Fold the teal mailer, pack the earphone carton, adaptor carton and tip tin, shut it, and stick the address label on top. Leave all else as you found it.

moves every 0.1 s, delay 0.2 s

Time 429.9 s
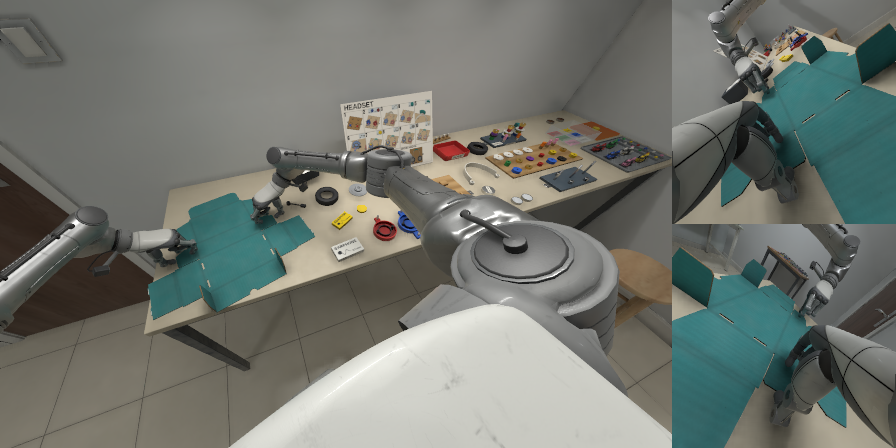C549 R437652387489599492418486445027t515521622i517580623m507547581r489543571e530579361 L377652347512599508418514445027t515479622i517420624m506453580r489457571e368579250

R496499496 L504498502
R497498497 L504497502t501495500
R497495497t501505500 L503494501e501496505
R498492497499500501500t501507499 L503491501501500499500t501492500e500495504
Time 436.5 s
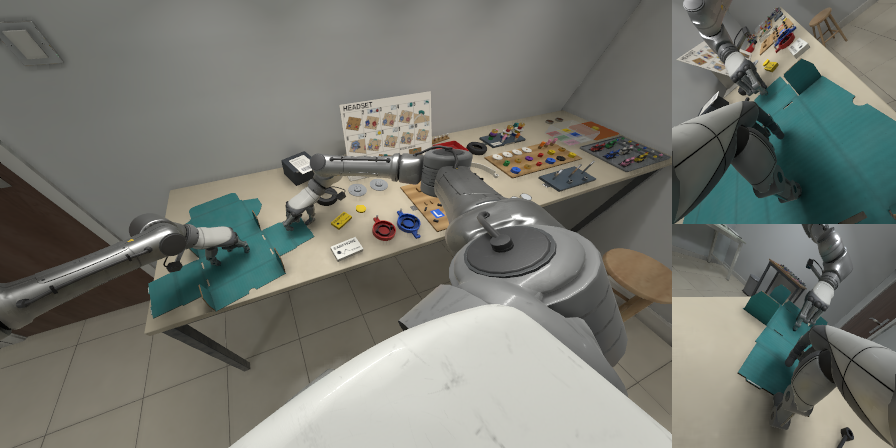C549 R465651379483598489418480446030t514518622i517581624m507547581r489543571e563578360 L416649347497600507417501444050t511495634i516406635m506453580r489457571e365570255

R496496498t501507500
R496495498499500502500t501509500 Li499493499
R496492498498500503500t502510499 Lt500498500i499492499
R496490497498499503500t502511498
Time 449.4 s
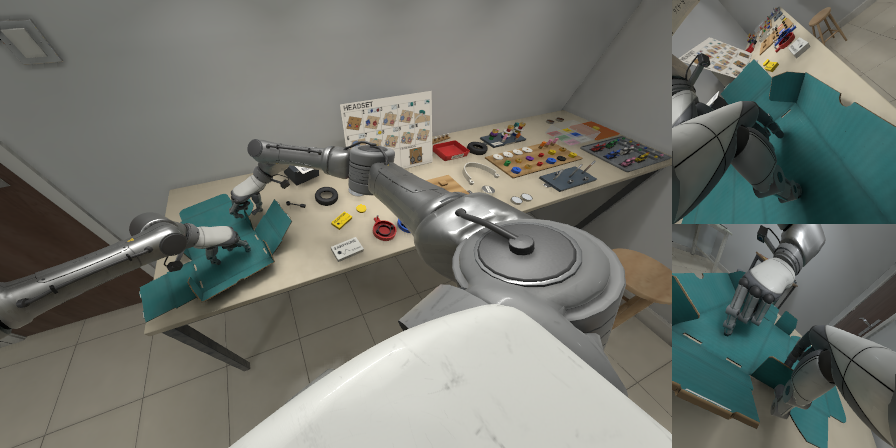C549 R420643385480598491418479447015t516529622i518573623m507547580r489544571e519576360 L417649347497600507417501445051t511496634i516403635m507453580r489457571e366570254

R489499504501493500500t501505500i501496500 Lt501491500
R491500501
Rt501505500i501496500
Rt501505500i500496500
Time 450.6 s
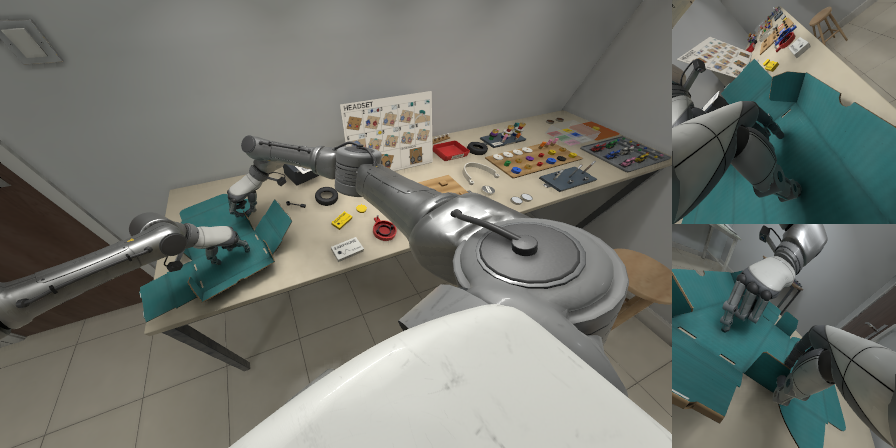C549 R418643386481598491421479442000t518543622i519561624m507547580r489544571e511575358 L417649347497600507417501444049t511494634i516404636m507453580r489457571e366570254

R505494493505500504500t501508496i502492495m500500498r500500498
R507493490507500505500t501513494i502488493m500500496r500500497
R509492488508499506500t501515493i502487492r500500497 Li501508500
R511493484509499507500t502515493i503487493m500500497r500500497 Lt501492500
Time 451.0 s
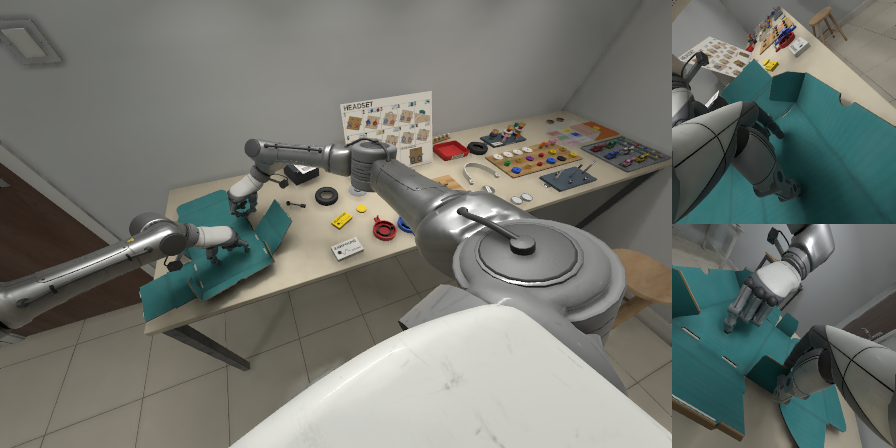C549 R419641384476597499422480440000t519544622i520560624m507547579r489544570e521574361 L417649347496600507417501445049t511495634i516405635m507453580r489457571e366570254

R512495481509500507500t502515493m500500497r500500497
R513498479508500507500t501515494m500500497r500500497
R513502478507499506500t502515494m500500497r500501497 Li501507501
R513506478504499504500t502514494i499486492m500500497r500501497e520500500
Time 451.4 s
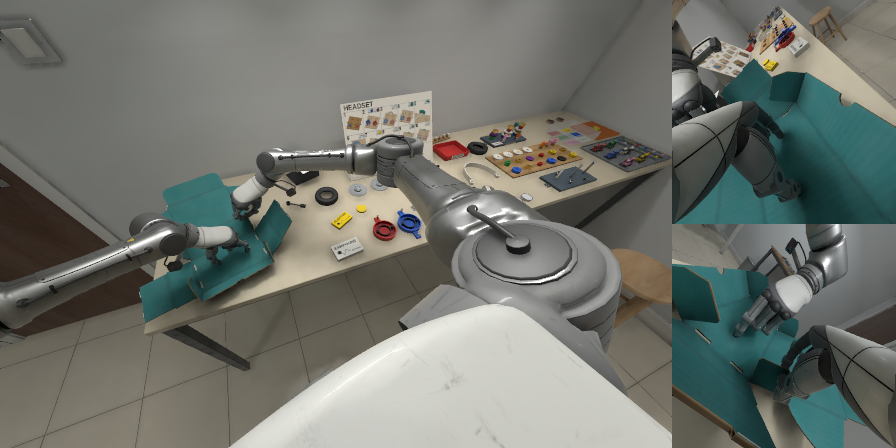C549 R423637379466593513424481438000t519545622i523560624m507547574r489544566e536573363 L417649347496600507417501445049t511495634i516405635m507453580r489457571e366570254

R512509480502499502500 Li502507501
R510512483t502514494m500500497r500501497
R508513485 Li502506501
R507513487
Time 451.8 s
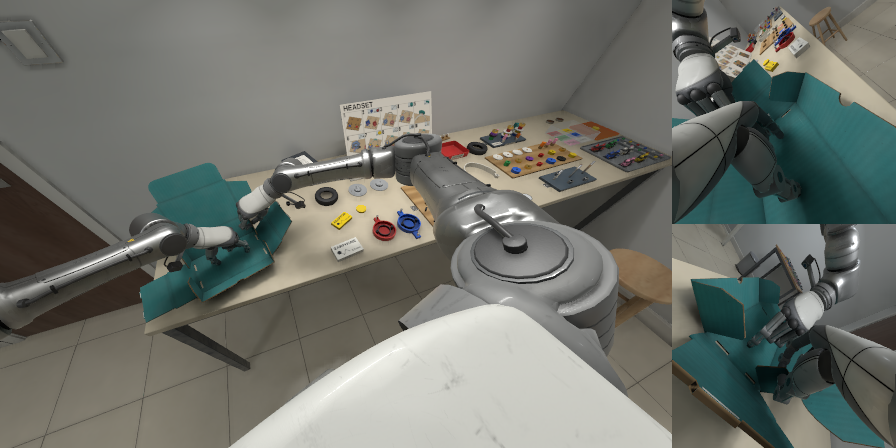C549 R428639372461590519425481436000t519545621i526559624m507547571r489545563e546572364 L416649347496600507417501445049t511495634i516404635m507453580r489457571e366570254

R506513488m500501499r500501499
R503510492
R500507496t504514495i496485491m500502499
Rt504514495 Li502505501
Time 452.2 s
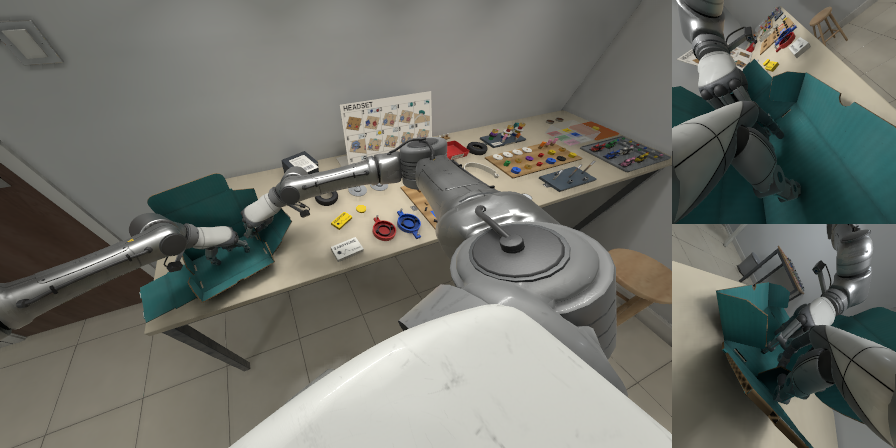C549 R432643368461590519425481436000t519545621i527559624m507547568r489546560e550574363 L416649347497600507417501444049t511494634i516404636m507453580r489457571e366570254

Rt505514494i499486491
Rt505515493i503488493
Rt505515493 Lt501493501
Rt503512495i501491495
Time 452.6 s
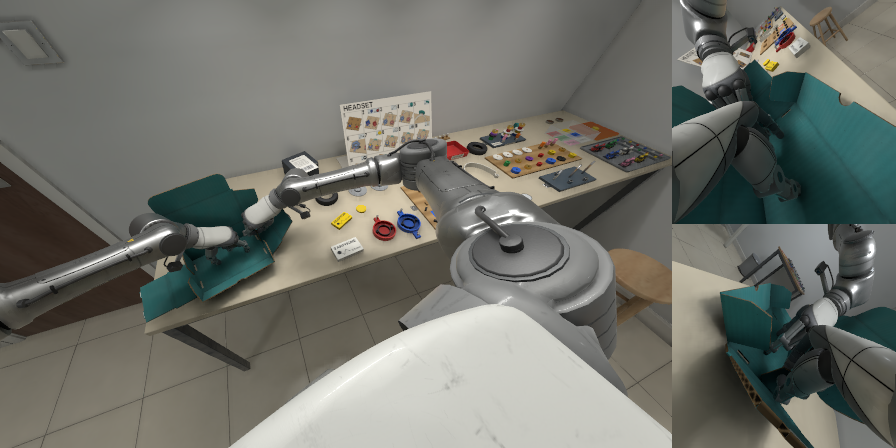C549 R432644367461590518425481436000t519544622i519559623m507549568r489546560e550574363 L416649347497600507417501444049t511494634i516404636m507453580r489457571e366570255

R498501500t501504499i498496498 Li502505500
Rt500499500i498500500
R499501500 Li501504500
R499500500t500499500i500501500 L499509497499500500500
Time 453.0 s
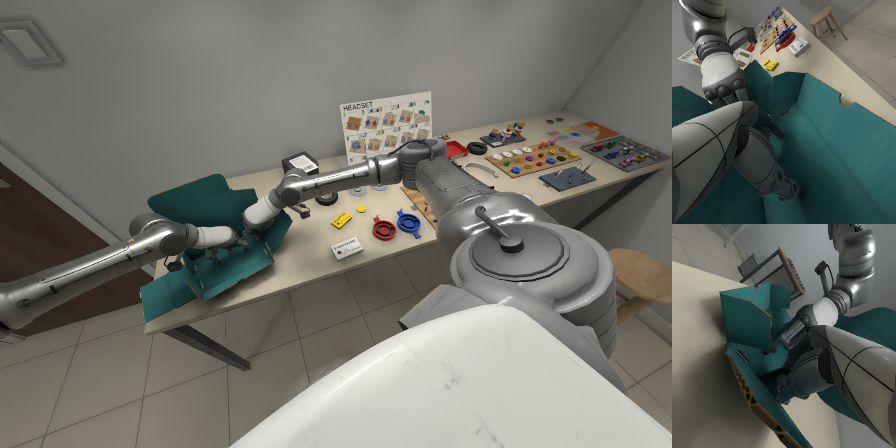C549 R431643367461590518426481436000t519544622i519560623m507549568r489546560e550574363 L416649347496600507417501444049t511494634i516404636m507453580r489457571e366570254

R499494499t500499500 L493503496499499500500
R500488499t500497500i500503500 L488495495499497500500t501494500
R500484499t499492500i499507500m500499503r500499503 L487482496500497500500
R500481499t498489500i498510500m500498507r500499506 L491467496500498500500t499504500i500499500
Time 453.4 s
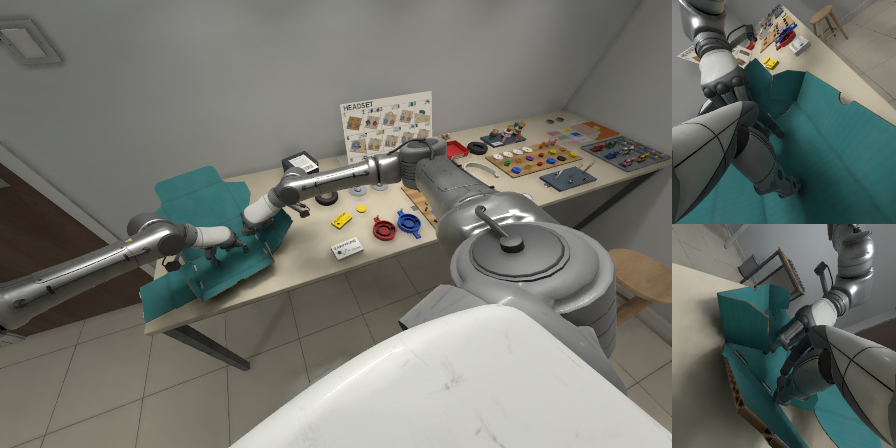C549 R432642367461591518426481436000t518542622i519561623m507549568r489546560e550574363 L415649346496600506418500443043t512489635i517405636m507453580r489457571e366570253

R500475496499501500500t498488500i498511500m500498508r500499506 L493456496499498499500t499506500i499496500
R500469494498503500500t498489500i499511500m500499508r500499506e502483504 L491451495498496498500t499506500e491471495
R497465489496508501500t499491500i499508500r500499505 L479458491493491494500
R494464480492514502500m500500503r500499504 L466467486489485490500
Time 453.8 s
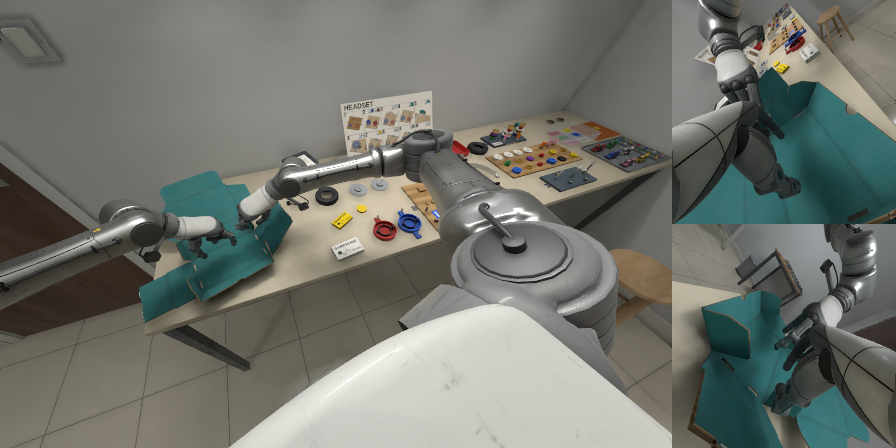C549 R432633366462591517425480437014t516530622i518573623m507547575r489545566e552569364 L411634344497600505420500440047t512492634i517405636m507453580r489457571e362562250

R491468471489520503500 L456476482486481487500
R490473467487524503500m500500501 L451481479484479486500
R493483477491517503500 L449483478483478486500i500499500e493493484
R498494491496507502500 L449484479484478486500e494492485
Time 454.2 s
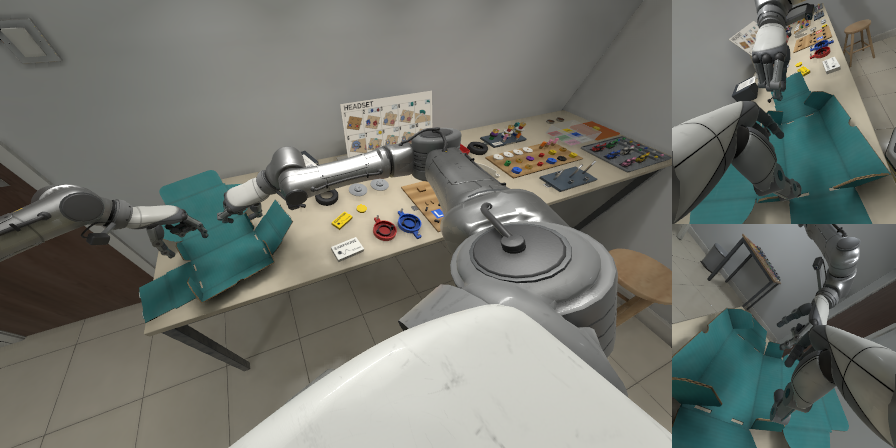C549 R429618357464592515413472460024t515523622i517579623m507547579r489544571e556568364 L396620338513599489437500423049t511494634i516404636m507453580r489457571e357553242

R500500498 L467490486489486491500
R500501500500500501500 L489496495
L500498500499500500500
L502499500
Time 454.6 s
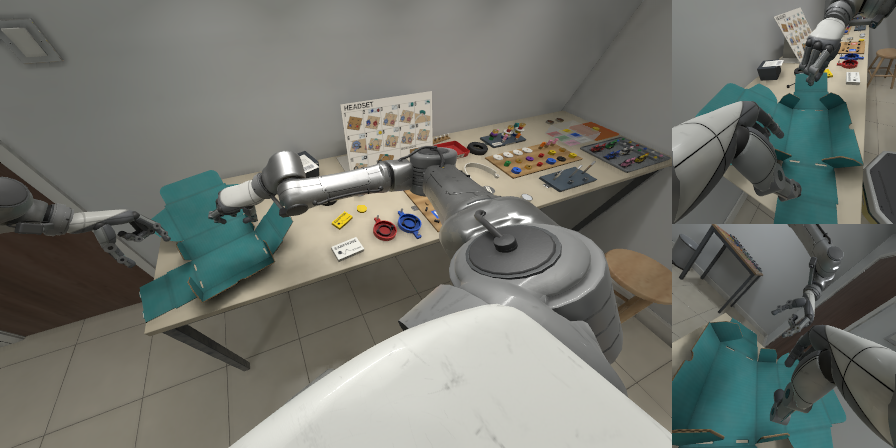C549 R428615353463592513410468471024t515523622i517579623m507547580r489544571e557578361 L380615330533591477458493410050t511495634i516403636m507453580r489457571e354550234

hold
R501499498
L501500499
hold
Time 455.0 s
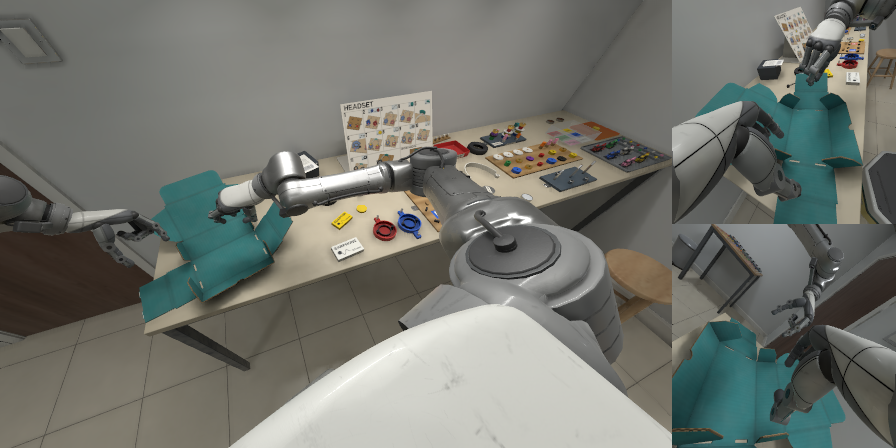C549 R428615353463592513410467471024t515523622i517579623m507547580r489544571e557578361 L379615330533591476457492410050t511494634i516403636m507453580r489457571e354550234

L501500499
L501500499
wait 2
Rt500500501i500501502m500500501
Rt499495505i501508507m499501510
Rt496484511i502519512m498510532
Rt495473510i504527509m499540549
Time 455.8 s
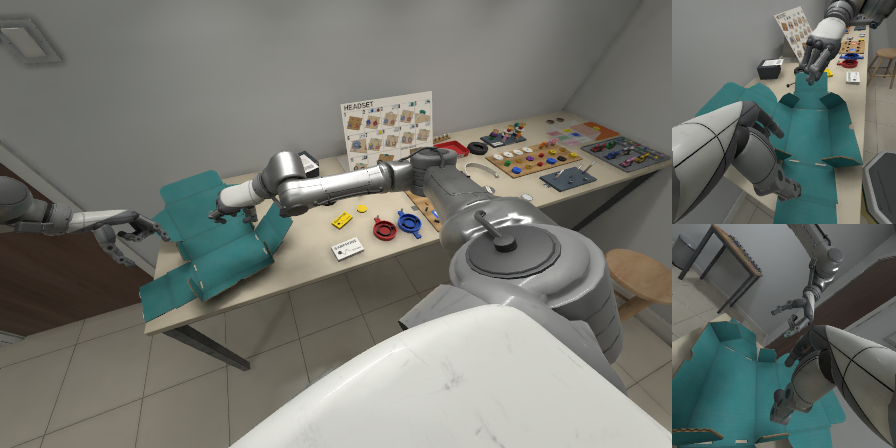C549 R428615353463592513410467471024t515523622i517579624m507547580r489544571e557578361 L379615330533591476457492410050t511494634i516403636m507453580r489457571e354550234

Rt495474505i507522503m500556542
Ri507511500
Rt499493499i505504499m501527503
Rm501514499
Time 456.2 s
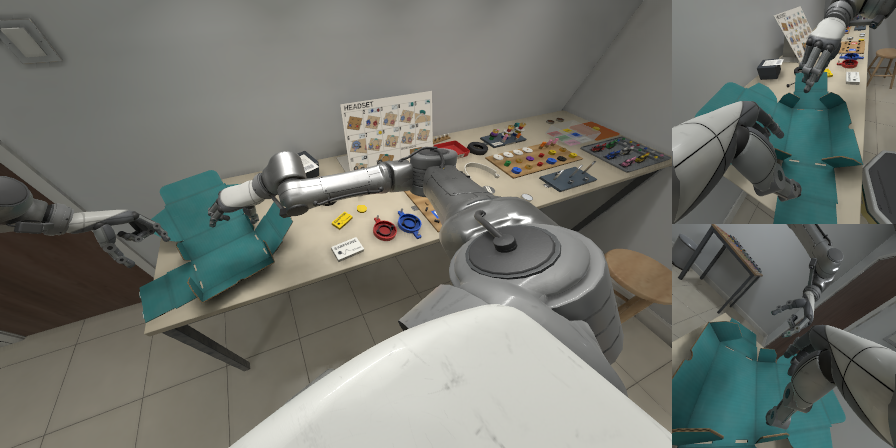C549 R428615353463592513410467471082t510497634i521608636m505582632r489544571e557578361 L379615330533591476457492410050t511494634i516403636m507453580r489457571e354550234

hold
R500501495499502500500t500503500i500501499m500494500 L499500500498496498500
R500503487497506501500t501506500i500498499m500487500 L493501502493490494500
R500504482495509501500t501509500i500496499m500487500 L489501503489485490500
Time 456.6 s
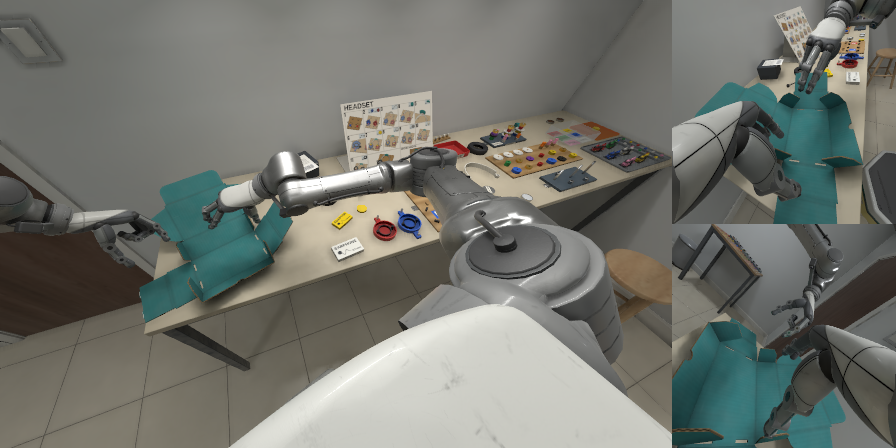C549 R428615353463592513410467471103t509490633i526608636m507611635r489544571e557578361 L379615330533591476457492410050t511494634i516403636m507453580r489457571e354550234

R499504480495510501500t502509500i500494498m500490500 L488501503488484489500
R499504479495510502500t502510500i500493499m500491500 L488502502488484490500
R499505479495510502500t502510500i500491500m500490500 L488502502488484490500
R500505479495510501500t502511500i500490500m500490500 L488502502488483489500
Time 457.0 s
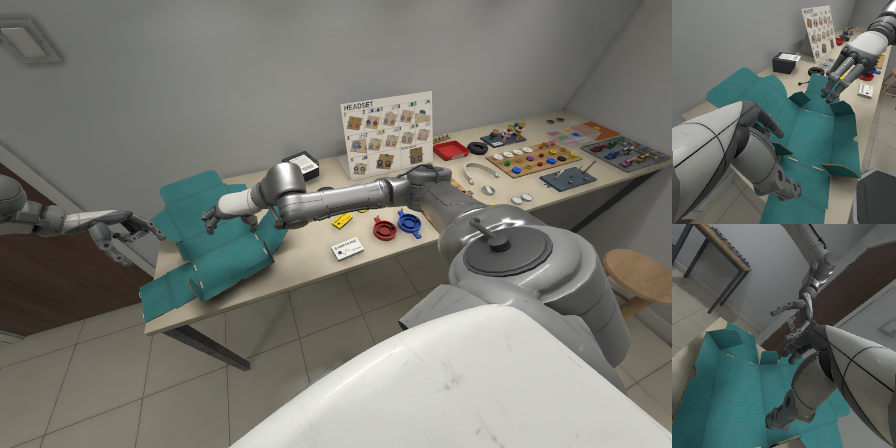C549 R427617347463592511408465484083t510500633i525602636m507597635r489544571e556590356 L376616331549582472474484405050t511494634i516403636m507453580r489457571e355552237

R500504479495510501500t502511500i500489500m500489500 L488502502488483490500e504504512
R499505479495510502500t502511501i500490500m500494500 L488503502488484490500e505503513
R499505480495510502500t502511501i500490500m500495500 L488502502488484490500
R500504480495510501500t499500500i500499500m500499500 L489502502488483490500
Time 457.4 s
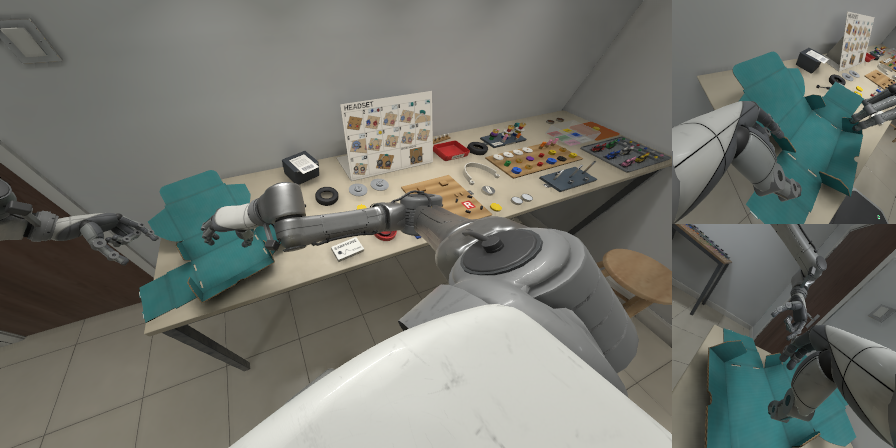C549 R427619338463592510407463501058t512513633i525590635m507584635r489544571e553604348 L371616333569567473494468405050t511494634i516403636m507453580r489457571e356553240

R500505480494511501500t500505499i500496500m500494499r500500499 L489502501488483490500
R500505481494511502500t500501500i500498500m500498500r500500501 L489502501488484489500
R501506483495510502500t501504500i500495500 L489502501488484490500
R502508485495510501500t500504500i500498500m500499500r500499500 L490502501488484490500
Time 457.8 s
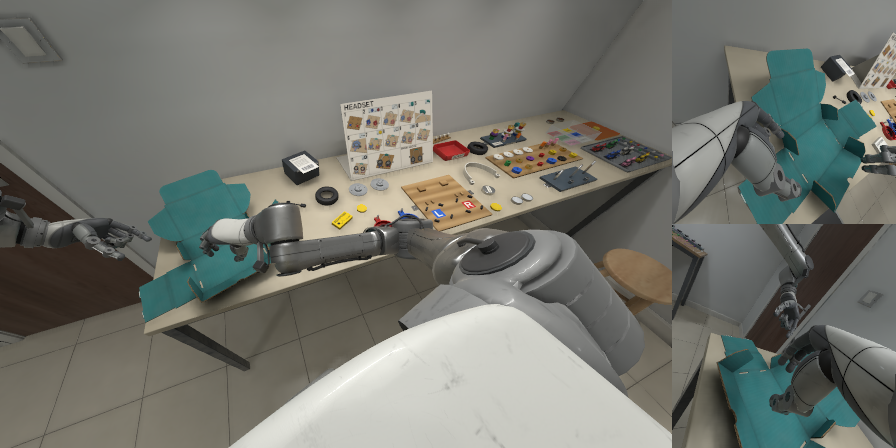C549 R426621329462592507410461519045t514520634i525583635m506579635r489544571e549616337 L366617334584550482511451414050t511494634i516403636m507453580r489457571e357555243

R502509487495510501500t501512498i500494499m500494499r500500497 L490502500488484490500
R503510489495510501500t500499500i501500500m500501500r500499500 L491502500488483490500
R503511490495510501500t499497501i500500501r500500501 L494503500488483490500
R504511492495509501500i500501501 L497504500488484489500
